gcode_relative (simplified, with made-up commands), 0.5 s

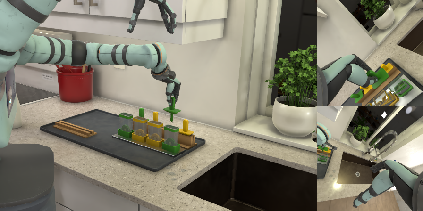R 405 13 463, 0 0 -100, 100 0 0, 81, tips 13 -10 103, 18 89 104, 3 90 105. L 564 320 175, 1 0 -100, -79 -61 0, 2, tips 13 -28 104, 13 -48 105, 6 -38 53. Base. Camera 174 -921 563, 25 92 -29, 97 -26 2

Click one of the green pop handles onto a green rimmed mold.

T2 G91 G1 X-6.9 Y-26.4 Z-5.0 A0.0 B0.0 C0.0 S0.0
